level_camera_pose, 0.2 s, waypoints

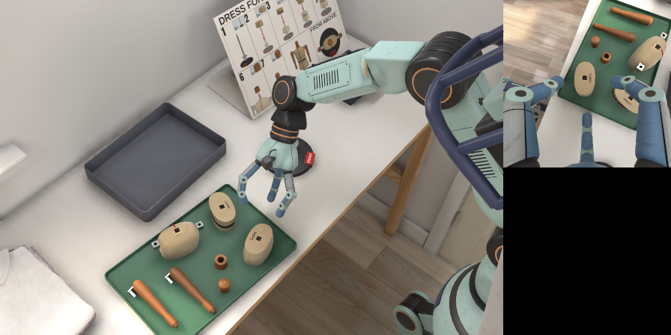R 46 1089 765, -23 81 -54, -64 29 71, 79, tips 0 -48 147, 41 24 147, -41 24 147. Base. Camera 1218, 1 78 62, 100 -1 0
R511772441477581446436529571079t500500500i500500500m500500500 B500500500

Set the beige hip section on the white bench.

R511774441479582447434528570079t500500501
